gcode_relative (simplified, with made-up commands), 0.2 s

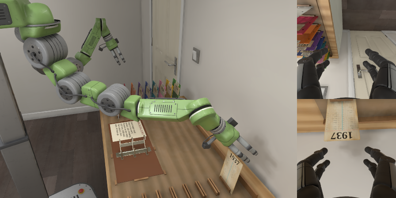R 580 -736 196, 68 -25 -69, 36 93 1, 94, tips 18 -55 147, 18 54 147, -18 55 147, -18 -55 147. L 589 217 288, 39 -15 -91, 35 94 0, 94, tips 18 55 147, 18 -55 147, -18 -55 147, -18 54 147. Base. Camera -48 -1060 719, 50 73 -46, 82 -57 -1

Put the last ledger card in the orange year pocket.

T1 G91 G1 X-4.1 Y-9.8 Z-2.8 A0.0 B0.0 C0.0 S94.6
T2 G91 G1 X0.0 Y0.0 Z0.0 A0.0 B0.0 C0.0 S94.1
